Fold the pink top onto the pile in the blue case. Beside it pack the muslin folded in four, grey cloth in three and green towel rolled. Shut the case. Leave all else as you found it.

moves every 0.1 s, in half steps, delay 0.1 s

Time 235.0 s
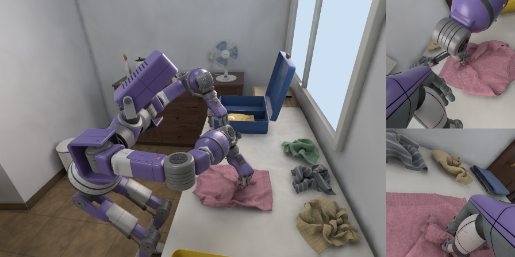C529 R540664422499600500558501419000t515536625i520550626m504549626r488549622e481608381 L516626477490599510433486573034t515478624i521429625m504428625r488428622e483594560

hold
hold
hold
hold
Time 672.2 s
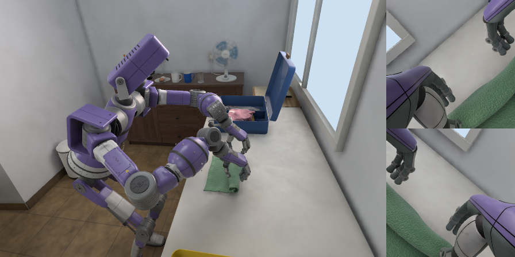C529 R530650422498600501600502496030t515525624i521569625m504571625r487570621e452617372 L538650462498600500407498538030t515475624i521431625m504430625r487430622e496613544

R453468510499502502500t501515496i500491498m500494499e490482484 L454468513t501487497i500508498m500505499e498482514
R445484510499504502500t500501500i500498500m500500501 L445484514501498503500t500499500i500501500m499500500e497488518
R441500513t500496501i500502501m500500501 L440500513501498503500t500492498i500504499m500502499e494498519
R439512514501502504500t499492502 L440510513501498504500t499506502i500496501m500499501
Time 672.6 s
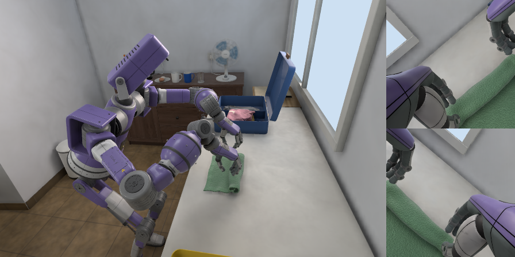C529 R519644424497600500600503494022t515531623i521566625m504569625r487569621e449615368 L528645465497600501407497536022t515470623i521434625m504432625r487431622e495611547

R444516512i500502500 L446516512
R455518509 L455518509501498503500
R470514508 L469514507
R486508504
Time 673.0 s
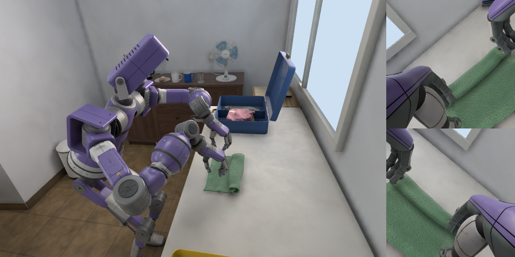C529 R509648426496600501600504493029t515525625i521569625m504569626r487569621e445617366 L517648467495600501406495535028t515474625i521431625m504431625r487431622e494613550

L497504501
hold
hold
hold
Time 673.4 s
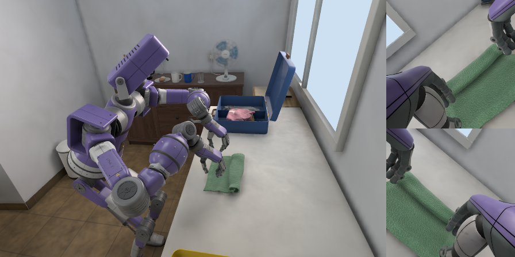C529 R508648426495600501600505493029t515525625i521569625m504569626r487569621e445618366 L516648467495600501406495534028t514474625i521431625m504431625r487431622e494614550

R500512500 L500510500
R500524500501502498500 L500524500499500497500
R500536500 L499536502
R501542503499500497500 L499542502499500496500
R501546503499500496500 L499546502499500496500
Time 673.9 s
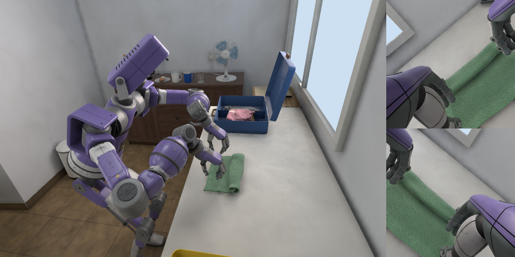C529 R508654427496600501600504492029t515525625i521569625m504569626r487569621e443621366 L516654467496600501406496534028t514474625i521431625m504431625r487431622e492617551

R499544502499500496500 L499544502499500496500e492518506
R497538501 L500538500e494512506
R499528502 L500528500499500497500
R500518500501500498500 L500516500
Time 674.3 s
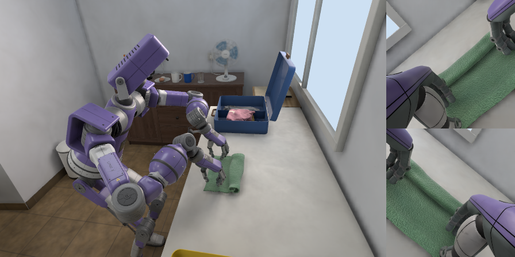C529 R508662427498600500600502492029t515525625i521569625m504569626r487569621e441625366 L516662467499600500406499535028t514474625i521431625m504431625r487431622e491620552

R500506500 L499506502
hold
hold
hold
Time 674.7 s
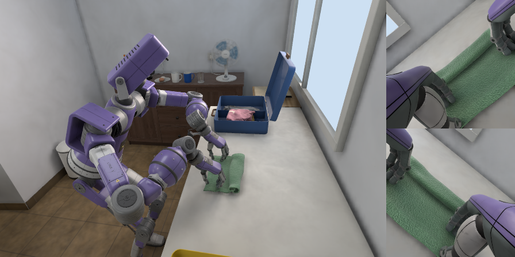C529 R508663427499600500600501492029t515525625i521569625m504569626r487569621e441625366 L516663467499600500406499535028t514474625i521431625m504431625r487431622e491621552

hold
R500502500 L500502500
R500504500 L500504500
R500508500 L500506500
R500508500 L500508500
R500508500 L500508500
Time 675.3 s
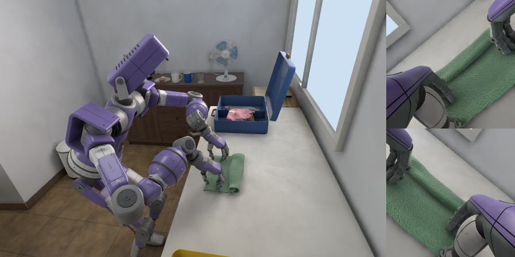C529 R508664427499600500600501492029t515525625i521569625m504569626r487569621e441626366 L516664467499600500406499535028t515474625i521431625m504431625r487431622e490621552

R500508500 L500510500t501501500
Lm500499500
R500508500
hold
Rm500501500
Li500499501
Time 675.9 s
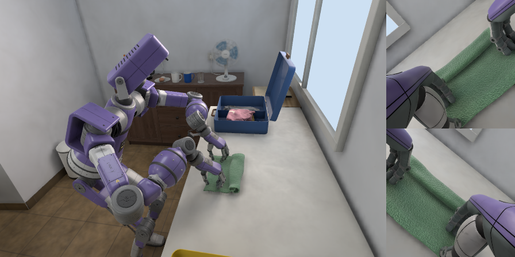C529 R508665427500600500600500492029t515525625i521568625m504569625r487569621e441626366 L516664467500600500406500535028t515475625i521432626m504432625r487431622e490622552

L500506500
Rt500500499 Lm500498501
Lt501501499
hold
Rt500503500i500496500m500496500r500495500 Lt500495500i500506500m500504501r500505500
L500508500t500497501
Rt500503501i500495500m500496501r500495500 Lt500497501i500507500m500505500r500505500
Rt500503501i500495500m500496501r500495500 Lt500495500i500507500m500506500r500505500
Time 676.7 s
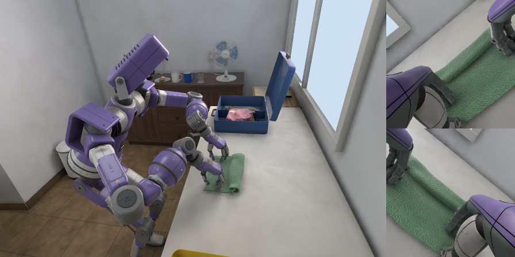C529 R508665427500600500600500492024t515527624i521565625m504565625r487565621e441626366 L517664467500600499406500534022t515473625i521436626m504435626r487435622e490622552

R498508499t500504500i500495500m500496500r500495500 Lt500494500i500507500m500505500r500505500
Rt500506500i500495500m500495500r500495500 Lt500494500i500507499m500505500r500505500
Rt500506500i500495500m500495500r500495500 Lt500495500i500508499m500505500r500505500
Rt500505500i500495500m500496500r500495500 Lt500494499i500507499m500505500r500505500
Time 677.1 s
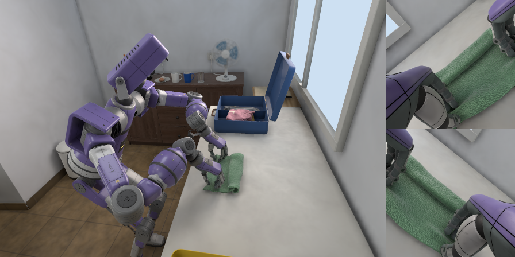C529 R508665427500600500600500492014t515531625i521560625m504560625r487559621e440626366 L517664467500600499406500534009t515467625i521444626m504442625r487441622e490622552

Rt500506500i500494500m500496500r500495500 Lt500494499m500505500r500505500
Rt500506500i500494500m500496501r500495500 Lt500494499i500506499m500505500r500506500
R500508500t500506500i500494500m500496501r500495500 Lt500498499i500503499m500505500r500506500
Rt500507499i500493499m500495500r500495500 Li500501500m500505500r500506500
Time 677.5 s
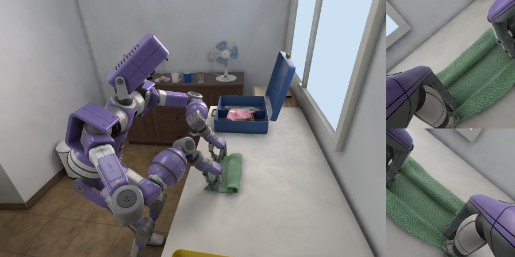C529 R508664427500600500600500492004t515535625i521554626m504554626r487553622e441626366 L517664467500600499406500534003t515466625i521449626m504447626r487448622e490622552

Rt500504499i500493498m500494499r500495500 Lt501490497i499505498m500502499
Ri500497499m500494499 Lt502475492i499512495m500505497
Rt501513496i499493497m500497498 Lt504463484i498519491m501508495
R498508499t503527490i498486494m500494496 Lt505460480i497522489m501509494
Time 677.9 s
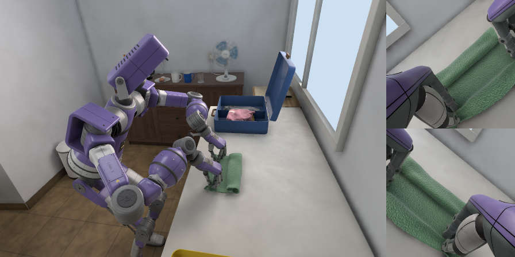C529 R508664427500600500600500492003t515534626i521552626m504551626r487547622e441626366 L517665467500600500406500535001t515466625i522450625m504449625r487453622e490622552

Rt505539482i498478490m501491494
Rt505541479i498476489m501489494 Lm500510495
Ri499476488
Rt505540479i498476488
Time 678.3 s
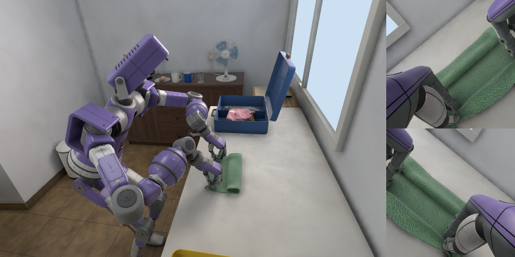C529 R508664427500600500600500492000t515537625i521551626m503552625r487547622e441626366 L516665467500600500406500535000t515465625i522450626m504449625r487453622e490622552

Rt505540479 Lt505461480
R500508500 L499510502i497523488
hold
L500508500
hold
hold
L499508502
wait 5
R500498500 L500498500
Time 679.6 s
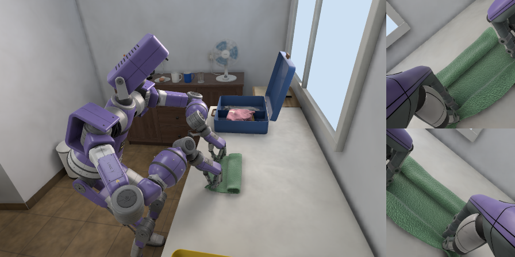C529 R508664427500600500600500492000t515538625i521552626m502551625r487547622e441626366 L516665467500600499406500535000t515465625i521450626m503450624r487453622e490622552

R501488498498500499500 L502488501503500499500
R503476499499500497500 L502476501501500498500
R503464499 L502466501499500496500
R502462501499500497500 L502462501
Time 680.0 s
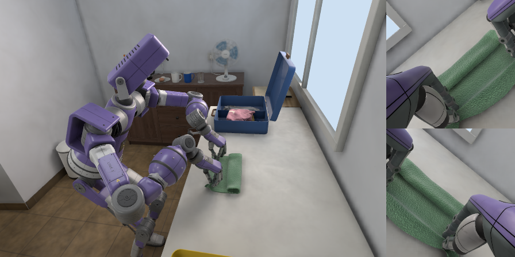C529 R508660427501600500600499492000t515538625i521552626m502551625r487547622e441624366 L517660467501600500406501535000t515465625i521450626m503450624r487453622e491620552

R502464501499500497500 L504462499501500498500
R503470499499500497500 L503468499501500498500
R503476499499500497500 L503476499
R500488500
